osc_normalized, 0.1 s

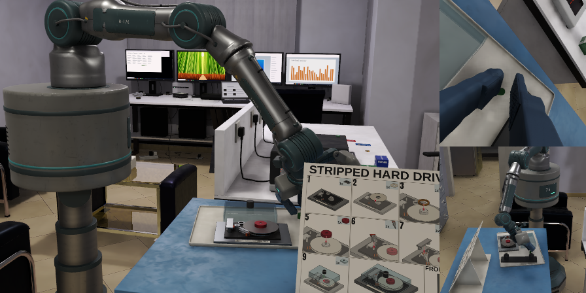R 561 -374 37, 34 56 -75, 93 -8 36, 15. Base. Camera -5 -1391 450, 31 92 -22, 95 -32 1

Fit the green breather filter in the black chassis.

[0.002, 0.002, -0.015, 0.000, 0.000, 0.000, 0.67, 0.000, 0.000, 0.000]
